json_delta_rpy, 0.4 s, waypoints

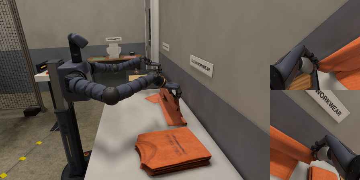R 724 -235 1040, 31 0 -95, 95 0 31, 0, tips 16 41 125, 27 51 125, 5 53 126, -13 47 122, -28 49 110. L 731 377 1039, 32 0 -95, -95 1 -32, 0, tips 16 -32 124, 21 -47 125, 5 -47 125, -13 -47 122, -28 -49 110. Base. Camera 415 -1249 1499, 3 93 -36, 100 -6 -5

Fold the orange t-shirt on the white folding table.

{"right": {"position": {"x": -25.0, "y": 0.0, "z": -19.0}, "rotation": {"roll": 0.1, "pitch": 2.3, "yaw": 0.2}, "thumb": {"thumb_x": 3.7, "thumb_y": 30.8, "thumb_z": -15.0}, "index": {"index_x": -7.5, "index_y": -13.8, "index_z": -6.5}, "middle": {"middle_x": -0.3, "middle_y": -10.3, "middle_z": -5.0}, "ring": {"ring_x": 0.0, "ring_y": -0.1, "ring_z": -0.1}, "little": {"little_x": 0.1, "little_y": 0.0, "little_z": 0.0}}, "left": {"position": {"x": -26.1, "y": 0.1, "z": -18.8}, "rotation": {"roll": 0.2, "pitch": 2.3, "yaw": 0.1}, "thumb": {"thumb_x": 2.7, "thumb_y": -29.4, "thumb_z": -12.2}, "index": {"index_x": -1.9, "index_y": 15.5, "index_z": -7.2}, "middle": {"middle_x": -0.1, "middle_y": 8.2, "middle_z": -4.5}, "ring": {"ring_x": 0.0, "ring_y": -0.7, "ring_z": 0.0}, "little": {"little_x": 0.1, "little_y": 0.0, "little_z": 0.0}}}
